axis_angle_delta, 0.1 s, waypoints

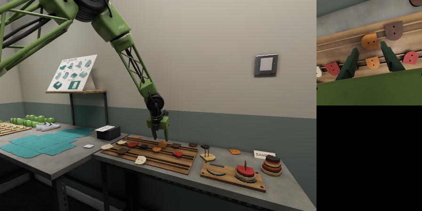R 909 147 57, 30 18 -94, 52 -86 0, 60. Base. Camera 460 -479 357, 56 81 -14, 82 -57 -2

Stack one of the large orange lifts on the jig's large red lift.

position: 0.2 0.1 -1.1; rotation: 0.57 -0.77 0.27 1.7
base: 0.1 0.0 0.0
